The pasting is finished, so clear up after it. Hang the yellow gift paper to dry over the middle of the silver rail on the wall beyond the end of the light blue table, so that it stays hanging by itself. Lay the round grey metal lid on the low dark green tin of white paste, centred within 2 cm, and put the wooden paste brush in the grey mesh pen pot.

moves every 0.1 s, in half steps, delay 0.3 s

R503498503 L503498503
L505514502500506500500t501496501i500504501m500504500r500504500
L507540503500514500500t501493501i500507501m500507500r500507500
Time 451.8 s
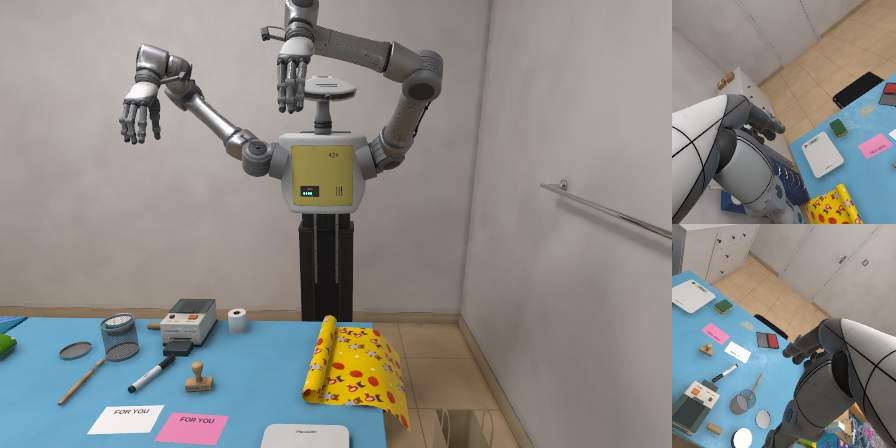C517 R370518518500600500498500400104t509490633i525612635m507613635r489613631e355485629 L473498468500600500503500600104t509510633i525388635m506387635r489387631e555479519

L513572501500526500500t502490500i500510500m500510500r500510500
L517598501500536500500t502490500i500510500m500511500r500511500
L519618502501544503500t502490500i500510500m500511500r500511500
L518628504501546503500t502490500i500510500m500511500r500511500e570586477
L518632504502548501500t500496500i500501500m500501500r500505500e566588481
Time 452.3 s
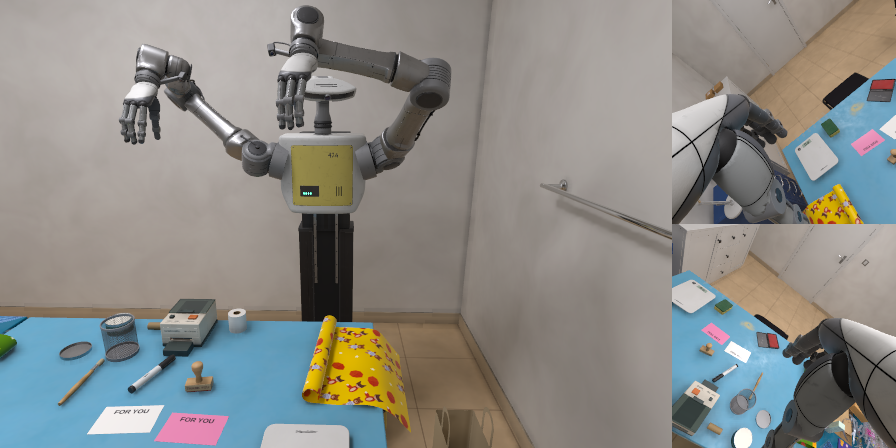C517 R370518518500600500498500400104t509490633i525612635m507613635r489613631e355485629 L475508468501600499516500599088t510501634i525397636m506396635r489395631e560484516

L518630504502548501500t501485500i500507500m500503500r500504500e559592485
L518630504501548503500t500499500i500500499m500502500e553596489
L519632502499548502500t500499500i500503500m500505500r500502500
L519632502500548500500t500497500i500502500
L519634502502548501500t500501500i500501500
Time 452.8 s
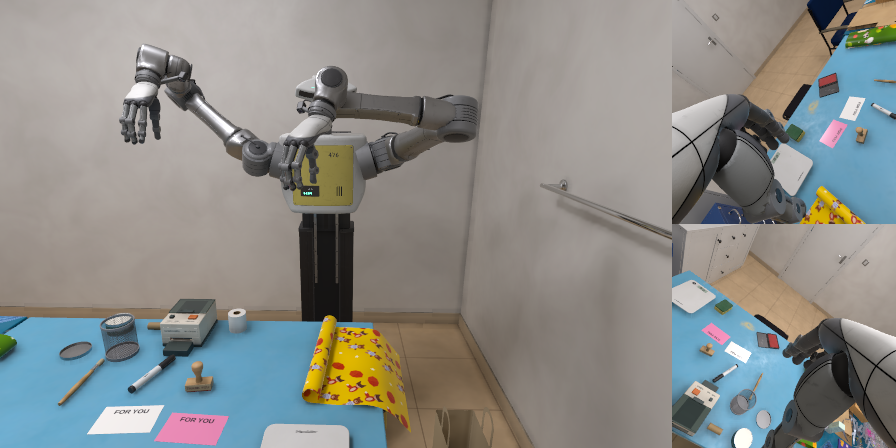C517 R371517518500600500498500400104t509490633i525612635m507613635r489613631e355484629 L478538468501600500551500586069t512490634i525406636m506405635r489407631e577506510

L519632502501548503500i500501500
L519632502501548503500e526582505
Re498500495 L519632502500548500500e515572505
L518630504500548500500t500501500e504568502
L518632504500548500500e499570502
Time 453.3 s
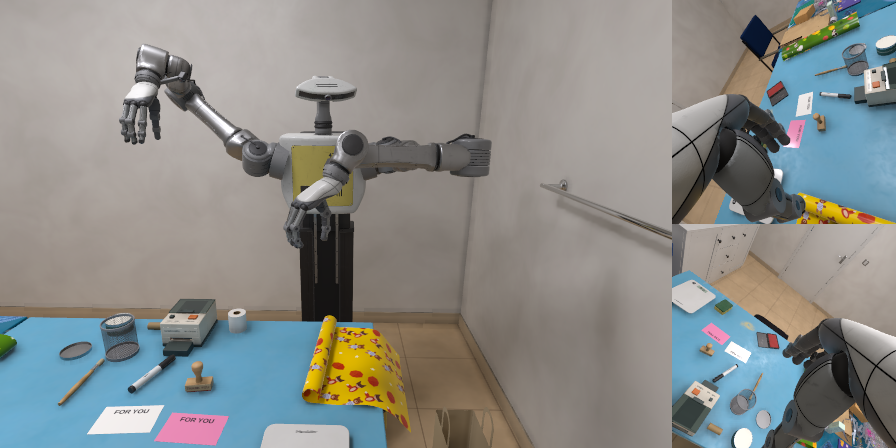C517 R371518518500600500498500400104t509490633i525612635m507613635r489613631e355485629 L482573468500600500583500556061t512487634i525410635m506410635r489408631e588530510

L517628501499548502500
L517626501499544502500
L517614501499540502500
L512588503500534500500
L509562504500524500500
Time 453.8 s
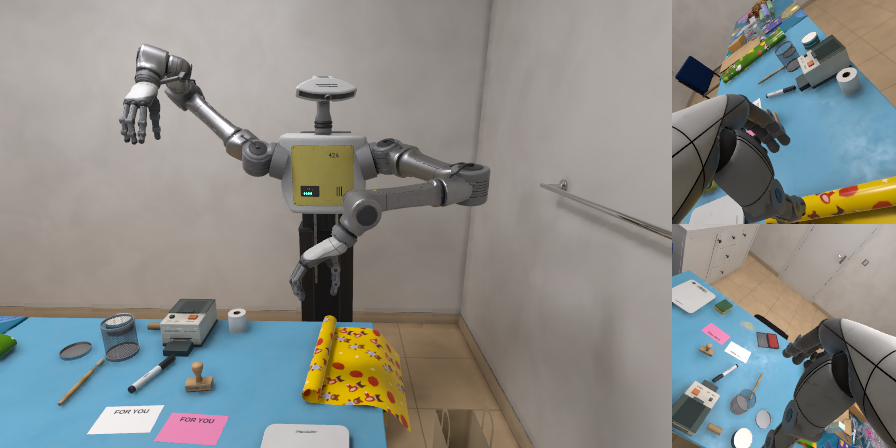C517 R370518518500600500498500400104t509490633i525612635m507613635r489613631e355485629 L486608468500600500599500515063t512489634i525409636m506410635r489408631e589548510

L505534502498514499500
L504512502
hold
hold
hold
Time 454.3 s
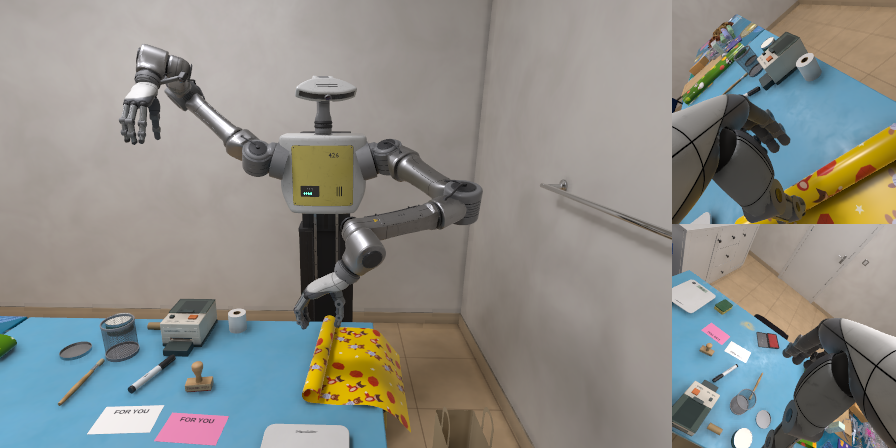C517 R370518518500600500498500400104t509490633i525612635m507613635r489613631e355485629 L489629468500600500599500488063t512489634i525409636m506410635r489408631e585561511

hold
hold
L504496502
hold
L503496503
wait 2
L501522503t500499500i500502500m500502500r500502500
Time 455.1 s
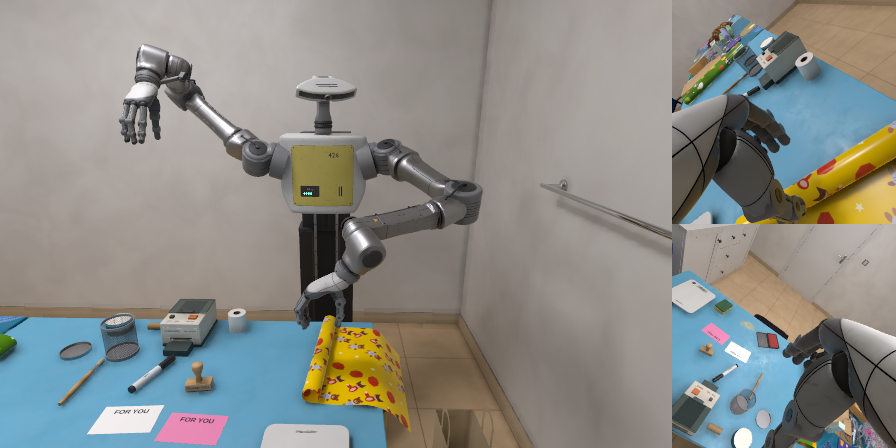C517 R370518518500600500498500400104t509490633i525612635m507613635r489613631e355485629 L489629468500600500599500489063t512489634i525409636m506410635r489408631e585561511

L501546503t500497500m500501500
L500564504t500492500i500504500m500502500e486534502
L500568504t500499500i500500499e485536504
L502566505i500499500e485536504
L503560503i500499500
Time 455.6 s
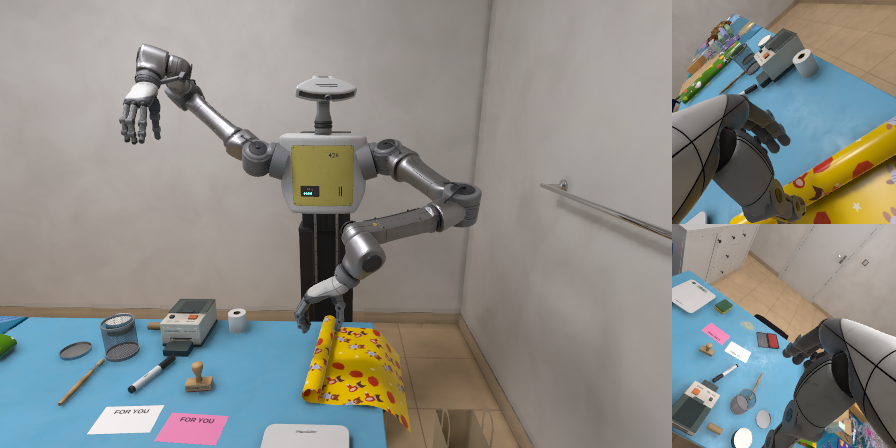C517 R370518518500600500498500400104t509490633i525612635m507613635r489613631e355485629 L489634468500600500599500489061t512488634i525411636m506411635r489410631e584564511

L501550503
L501538503
L501520503
hold
hold
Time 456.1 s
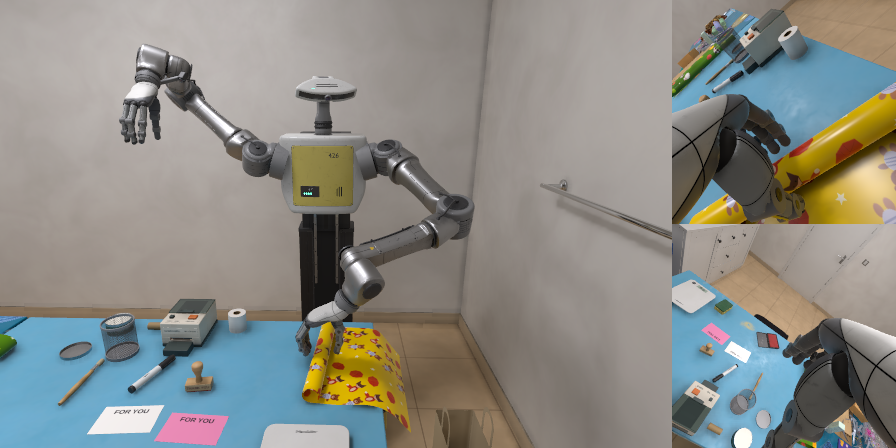C517 R370518518500600500498500400104t509490633i525612635m507613635r489613631e355485629 L489649469500600500599500488059t512486634i525411635m506412635r489410631e581572512

Lt500498500i500502500m500502500r500502500
Lt501495500i500505500m500505500r500505500
Lm500505500r500505500
Lt501496500i500505500m500505500r500505500
Lt501496500i500505500m500505500r500505500
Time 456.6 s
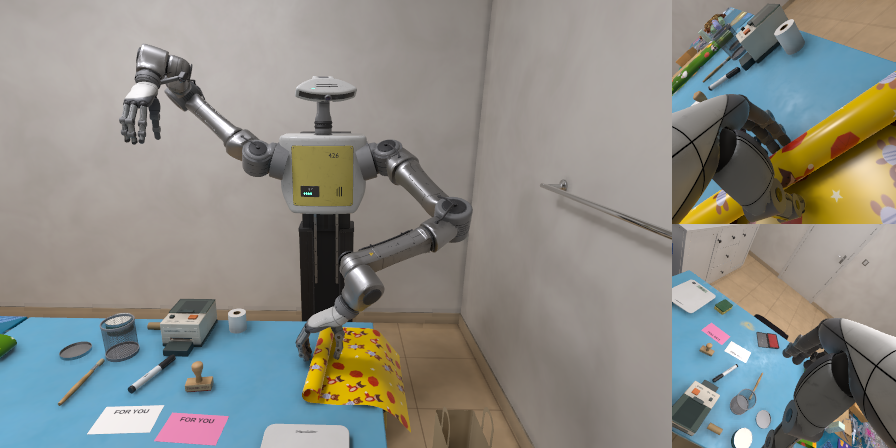C517 R370518518500600500498500400104t509490633i525612635m507613635r489613631e355485629 L489653469500600500599500488057t513486634i525412635m506413635r489411631e580574513

Lt501496500i500505500m500505500r500505500
Lt501496500i500505500m500505500r500505500
Lt501496500i500505500m500505500r500505500
Lt501496500i500505500m500505500r500505500
Lt501496500i500505500m500505500r500505500
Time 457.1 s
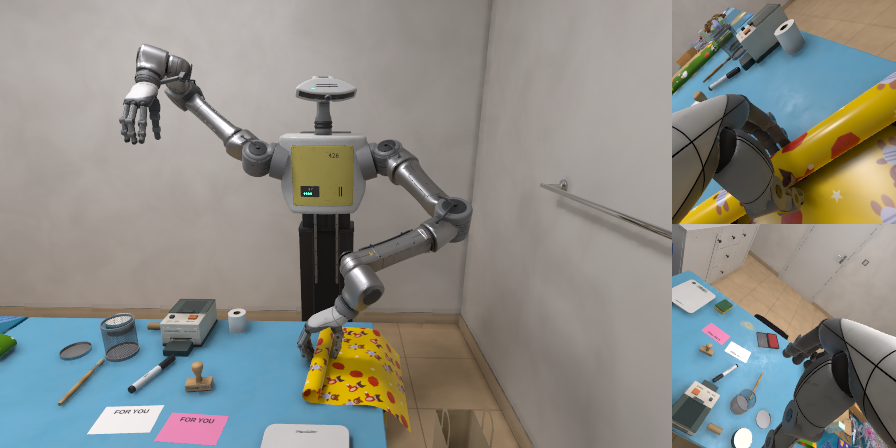C517 R370518518500600500498500400104t509490633i525612635m507613635r489613631e355485629 L489653469500600500599500488044t514480634i525420635m506420635r489419631e580574513

Lt501496500i500505500m500505500r500505500
Lt501496500i500505500m500505500r500505500
Lt501496500i500505500m500505500r500505500
Lt501495500i500505500m500505500r500505500
Lt501495500i500506500m500505500r500505500
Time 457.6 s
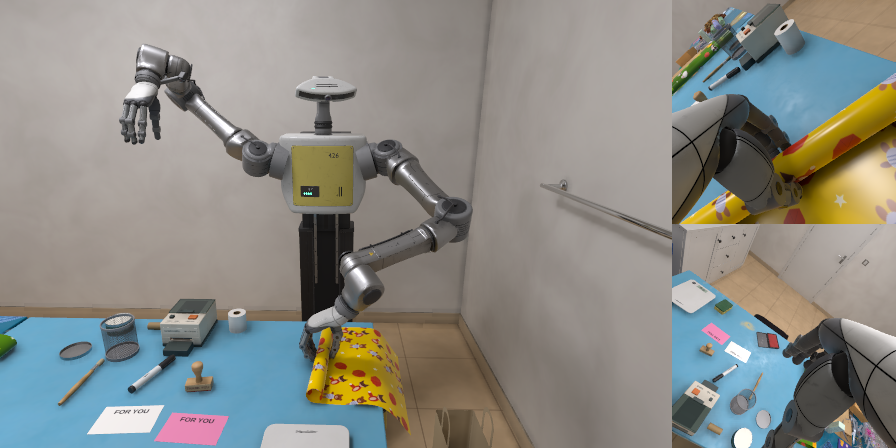C517 R370518518500600500498500400104t509490633i525612635m507613635r489613631e355485629 L489653469500600500599500488029t515474634i525428636m506428636r489427631e580574513

Lt501495500i500506500m500506500r500505500
Lt501495500i500506500m500506500r500505500
Lt501495500i500506500m500506500r500505500
Lt501494500i500507500m500506500r500505500
Lt501494499i500507499m500506499r500505500
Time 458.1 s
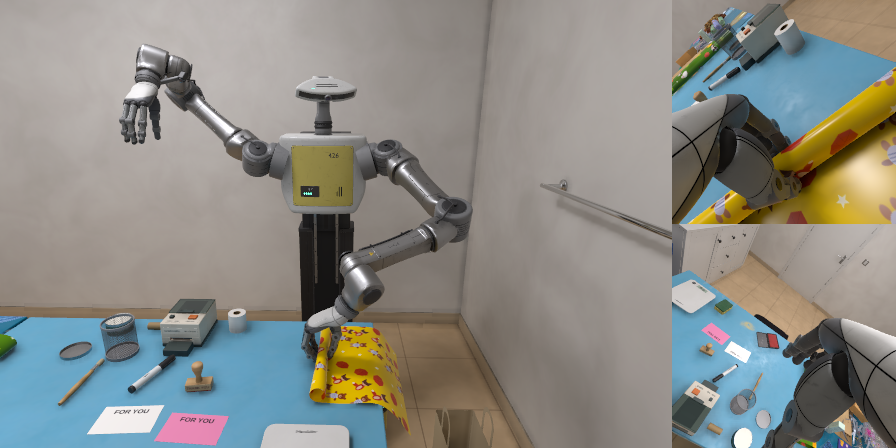C517 R370518518500600500498500400104t509490633i525612635m507613635r489613631e355485629 L489653469500600500599500488018t515469634i525435636m506435636r489434631e580574513

Lt501493500i500508499m500507499r500505500
Lt501493499i500508498m500507499r500505500
Lt501493499i499507498r500506500
Lt501492499m500504499r500506500
Lt501496499i499502499m500501499
